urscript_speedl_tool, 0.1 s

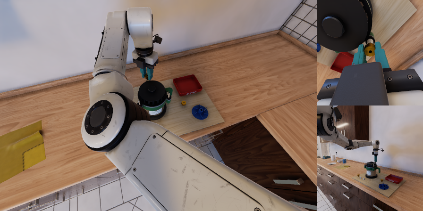R -54 405 414, 0 100 0, -90 0 44, 23. Base. Head -14 59. Camera 601, 0 86 52, 100 0 0

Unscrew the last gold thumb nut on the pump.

speedl(in_tool([0.000, 0.000, 0.000, 0.00, 0.00, 0.15]), a=5)
rq_move(151)
set_base([0.000, 0.000, 0.00])
set_head([0.00, 0.00])
